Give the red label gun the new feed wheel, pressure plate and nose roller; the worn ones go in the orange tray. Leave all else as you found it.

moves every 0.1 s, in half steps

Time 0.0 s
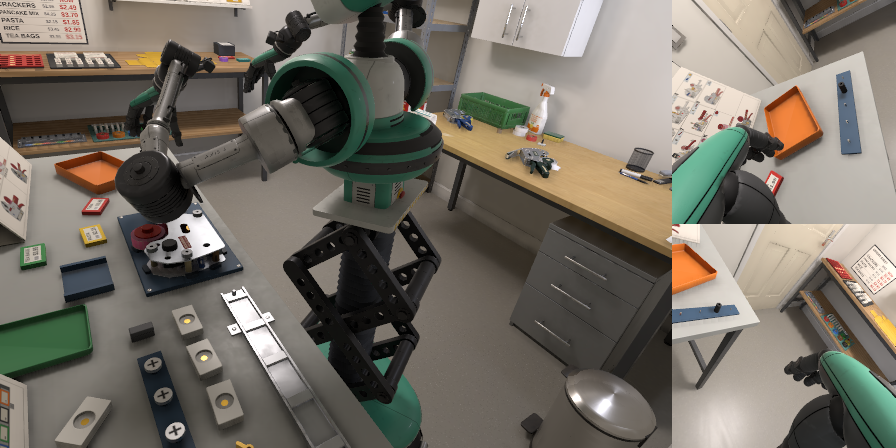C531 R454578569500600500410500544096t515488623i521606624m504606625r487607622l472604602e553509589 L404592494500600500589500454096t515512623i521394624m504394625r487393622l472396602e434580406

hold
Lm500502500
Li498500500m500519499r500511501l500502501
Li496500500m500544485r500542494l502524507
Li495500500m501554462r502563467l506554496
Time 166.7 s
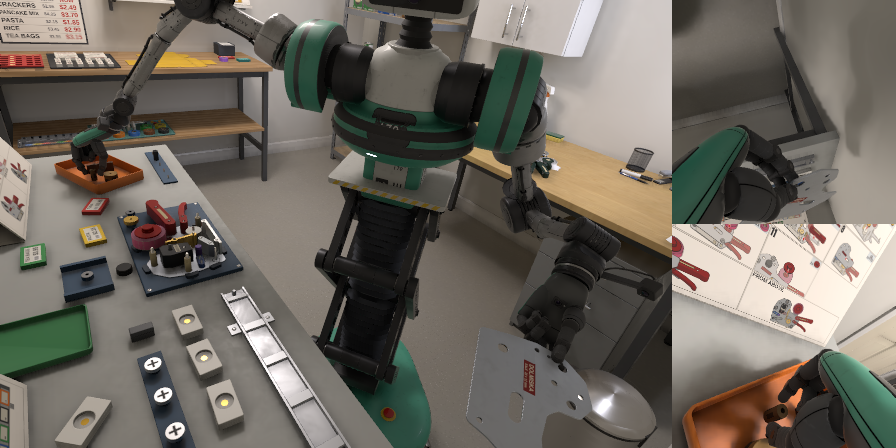C531 R349631511500600500400500492012t515528624i515567626m507543571r490540562l479539556e426516517 L585602348448491415519402499000t516458624i524447625m507447625r490457556l478458551e626607467

R500496500m500500502r500500502l500500502
R500490500m500500501r500500502l500500502
R500482500r500500502
R500472502
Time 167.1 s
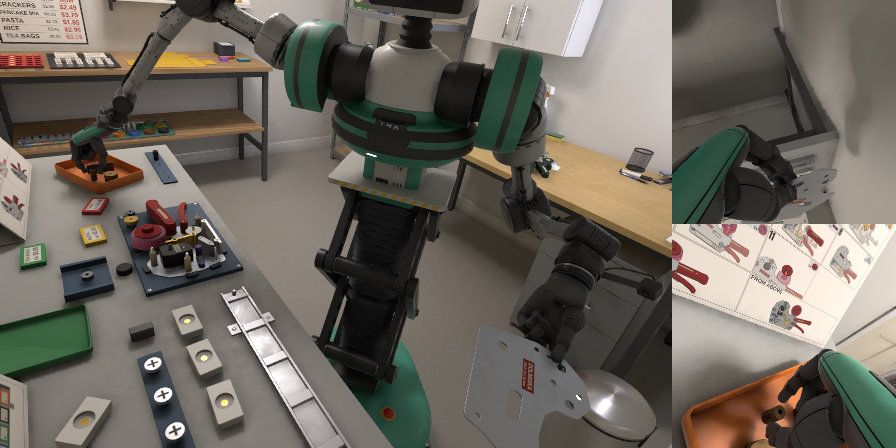C531 R349629511500600500400500492012t515528624i515567626m506543574r490540565l478539559e427515517 L585602348448491415519402499000t515458624i522447625m507447625r490457556l478458551e626607467

R502460502500498500500r500500501
R502450502500496500500
R504446503500486500500
R505448505500474498500
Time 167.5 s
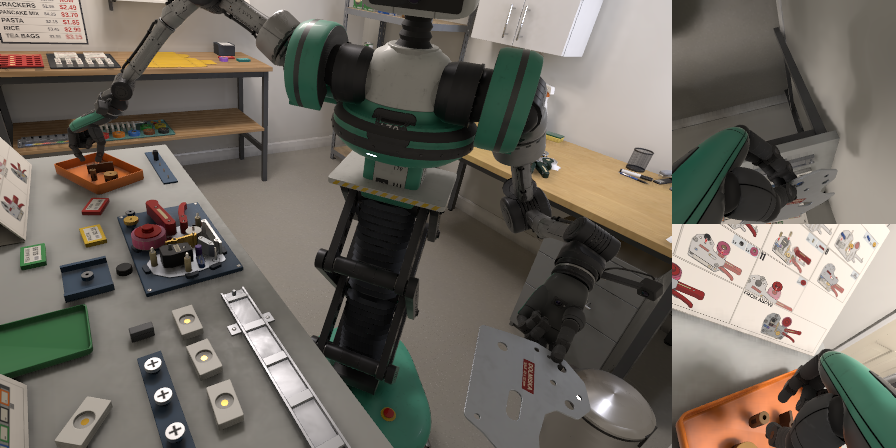C531 R349619511500600500401500487012t515528624i515567626m506543574r490540566l478539559e431510522 L585602348448491415519402499000t515458624i522447625m507447625r490457556l478458551e626607467

R510452500500464498500
R523464481500456498500
R539478458500448498500
R550492437500444498500
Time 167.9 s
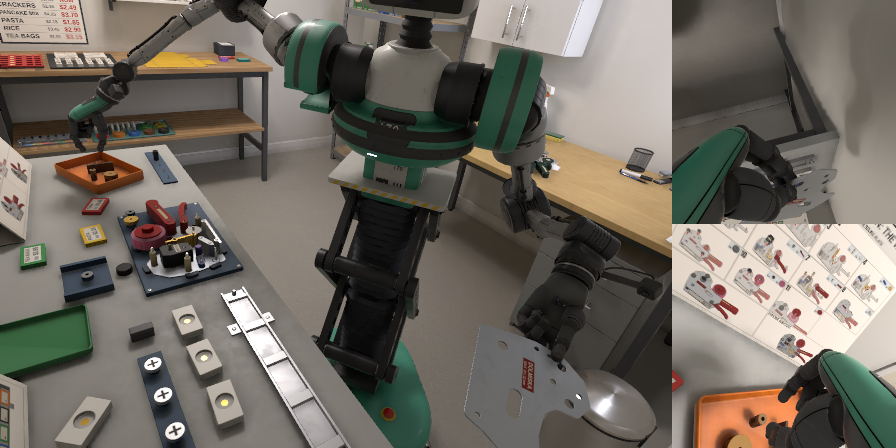C531 R353611506500600500410500457012t515528624i515567626m506543574r490540566l478539559e441515540 L585602349448491415519402499000t515458624i522447625m507447625r490457556l478458551e626607467

R558498428500442498500
R560502424498442498500
R560502424498442498500
R559502422498442498500
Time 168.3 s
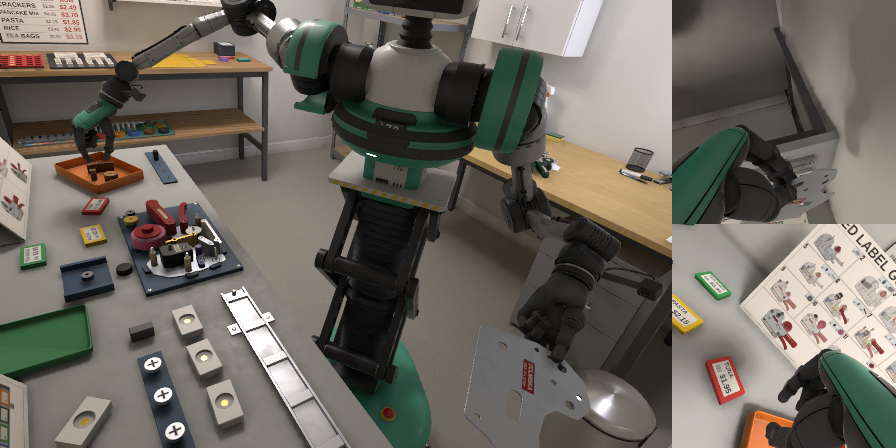C531 R365610491499600500434499425012t515528624i515567626m506543574r490540566l478539559e445523548 L585602348448491415519402499000t515458624i522447625m507447625r490457556l478458551e626607467

R559502422500442498500
R561502421500442498500
R561502422500442498500e481522489
R561502422500442498500
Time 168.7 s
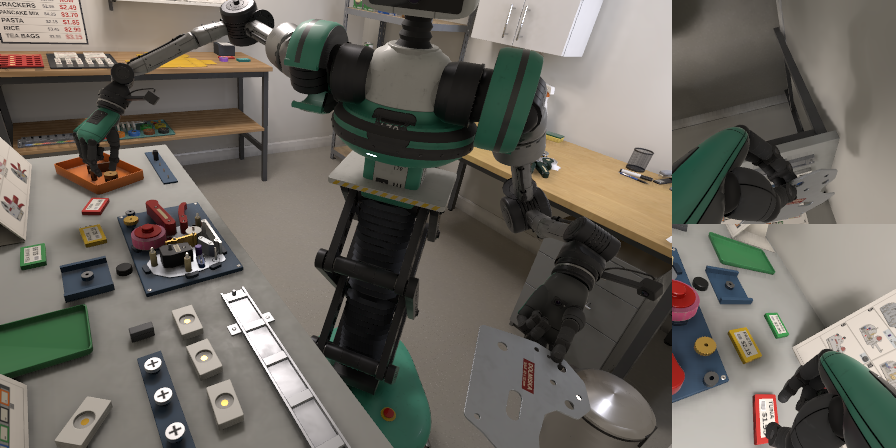C531 R377610476500600500470500404012t515528624i515567626m506543574r490540566l478539559e443529548 L585602348448491415519402499000t515458624i522447625m507447625r490457556l478458551e626607467

R558500424500442498500
R558500424500442498500
R559500422498442498500
R559500422498442500500
